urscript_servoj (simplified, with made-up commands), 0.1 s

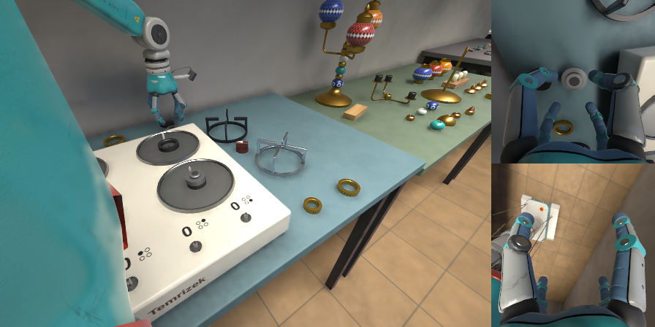R joints 94 103 -82 134 -70 85 -11, 304 -369 347, 1 1 -100, -49 -87 -1, 126, tips 0 -73 123, 72 0 123, 0 72 123, -72 0 123. L joints 29 89 -67 70 -73 54 -72, 320 680 63, 0 -1 -100, 57 -82 0, 60, tips 0 37 123, 37 0 123, 0 -37 123, -37 0 123. Torso joints 536. Base. Head 52 38. Camera 130 68 343, 49 62 -61, 78 -62 0
right: servoj([1.6456, 1.8042, -1.4260, 2.3396, -1.2255, 1.4825, -0.1981])
right: rq_move(0)
right: set_thumb([0.000, -0.073, 0.123])
right: set_index([0.072, 0.000, 0.123])
right: set_middle([0.000, 0.072, 0.123])
right: set_ring([-0.072, 0.000, 0.123])
left: servoj([0.5024, 1.5451, -1.1610, 1.2243, -1.2776, 0.9411, -1.2564])
left: rq_move(133)
left: set_thumb([0.000, 0.037, 0.123])
left: set_index([0.037, 0.000, 0.123])
left: set_middle([0.000, -0.037, 0.123])
left: set_ring([-0.037, 0.000, 0.123])
set_torso([0.536])
set_base([0.000, 0.000, 0.0000])
set_head([0.9018, 0.6588])

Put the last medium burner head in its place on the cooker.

right: servoj([1.6456, 1.8033, -1.4260, 2.3393, -1.2255, 1.4827, -0.1976])
left: servoj([0.5001, 1.5389, -1.1625, 1.2214, -1.2802, 0.9363, -1.2562])
set_base([0.000, 0.000, 0.0001])
set_head([0.8998, 0.6581])
